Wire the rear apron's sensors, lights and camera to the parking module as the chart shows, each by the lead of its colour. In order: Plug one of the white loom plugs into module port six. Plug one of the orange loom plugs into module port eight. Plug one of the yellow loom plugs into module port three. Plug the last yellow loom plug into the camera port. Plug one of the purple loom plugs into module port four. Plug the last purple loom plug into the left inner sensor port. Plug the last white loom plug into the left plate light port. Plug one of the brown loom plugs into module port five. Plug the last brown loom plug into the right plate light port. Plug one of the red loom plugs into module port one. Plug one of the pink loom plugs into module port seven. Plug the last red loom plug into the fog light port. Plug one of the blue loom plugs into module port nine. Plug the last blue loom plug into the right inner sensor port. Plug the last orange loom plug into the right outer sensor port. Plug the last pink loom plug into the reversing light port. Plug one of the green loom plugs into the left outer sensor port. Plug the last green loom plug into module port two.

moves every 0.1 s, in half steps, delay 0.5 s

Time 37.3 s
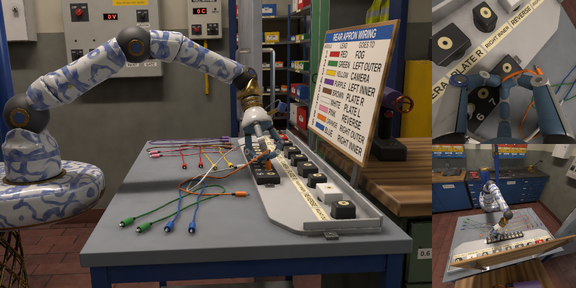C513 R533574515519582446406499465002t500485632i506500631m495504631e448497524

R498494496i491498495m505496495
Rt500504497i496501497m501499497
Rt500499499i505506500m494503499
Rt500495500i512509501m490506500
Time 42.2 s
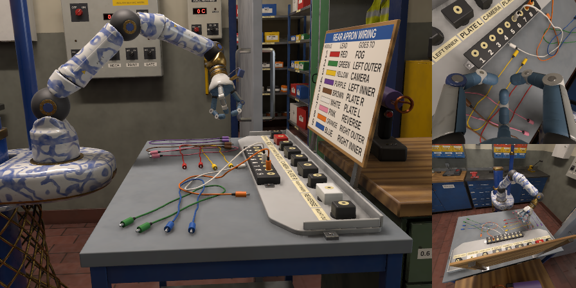C513 R509555585517582446406497465024t500480633i518510632m482510633e431481579

R487502513506512495500
R475504526513528485500
R471502531520544477500
R474502528525556474500
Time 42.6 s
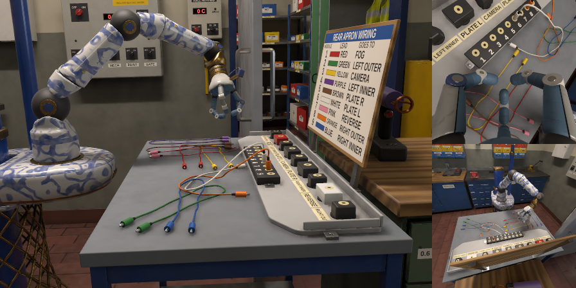C513 R509555585517582446406497465024t500480633i518510632m482510633e431481579

R477502523529568471500
R476502520531574473500
R479502520531578473500
R481502521531580475500
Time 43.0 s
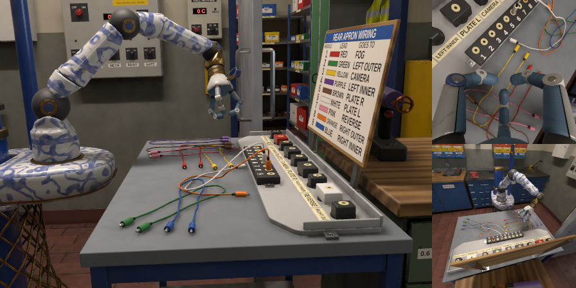C513 R506555589517585449403506478024t500480633i518510632m482510633e428479580

R479502520531580480500
R480502518528582483500
R480502518526584486500
R482502519524582490500
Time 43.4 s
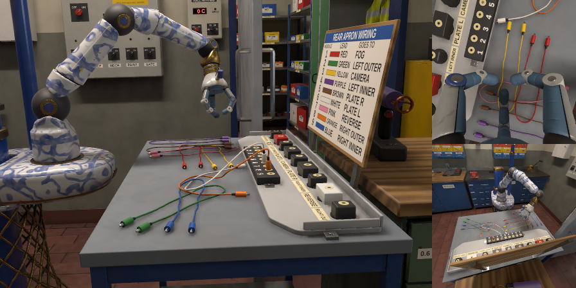C513 R501556594512591461409526532024t500480633i518510632m482510633e425476579

R479502520524584492500
R478504521525582495500
R477502523521576497500
R476504525516566501500
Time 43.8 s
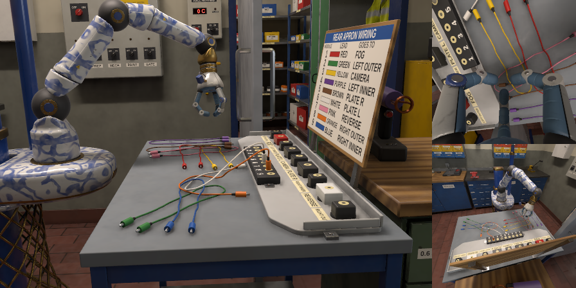C513 R496557599508597476449524583024t500480633i518510632m482510633e422473578

R475504526512550503500
R476504525511536502500
R484502516506518502500
R494500505
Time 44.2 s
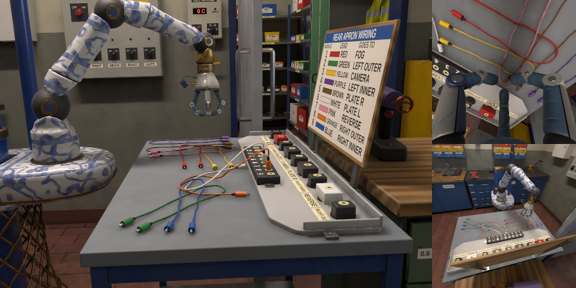C513 R492558604503600492509508599024t500480633i518510632m482510633e419471577

R499500502500500500500
hold
hold
R509478480
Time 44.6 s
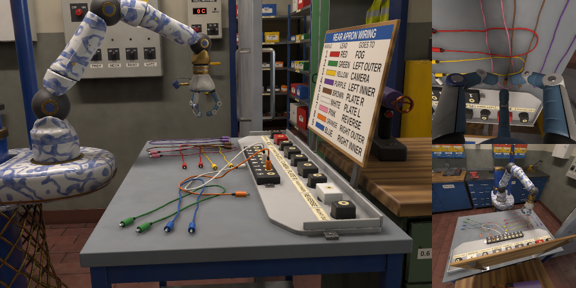C513 R486559610500600500542500591024t500480633i518510632m482510633e416469578

R518462456500504500500
R523474434500520500500
R531496419500540500500
R535510417500560500500
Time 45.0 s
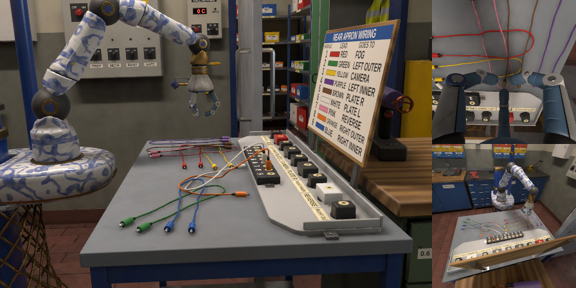C513 R486559610500600500543500590024t500480633i518510632m482510633e416469578

R531516419500574500500
R528518427499582502500
R527518431497586501500
R527518431498590499500
